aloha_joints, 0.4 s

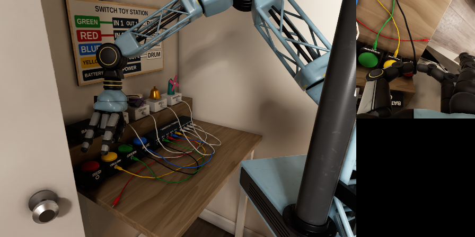R joints -24 40 48 97 -21 56 -82, 383 597 180, -19 8 -98, -91 36 20, 4, tips 0 -16 158, 30 110 168, 0 11 161, -30 116 164. Torso joints 438. Base. Camera -346 504 528, 92 -17 -35, -18 -98 0
[-0.414, 0.704, 0.838, 1.686, -0.362, 0.986, -1.432, 0.02, 0.000, -0.016, 0.158, 0.030, 0.110, 0.168, 0.000, 0.011, 0.161, -0.030, 0.116, 0.164, 0.438, 0.000, 0.000, 0.000]

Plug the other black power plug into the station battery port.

[-0.436, 0.743, 0.762, 1.583, -0.297, 0.946, -1.231, 0.00, 0.000, -0.002, 0.149, 0.030, 0.108, 0.169, 0.000, -0.010, 0.147, -0.030, 0.115, 0.165, 0.438, 0.000, 0.000, 0.000]
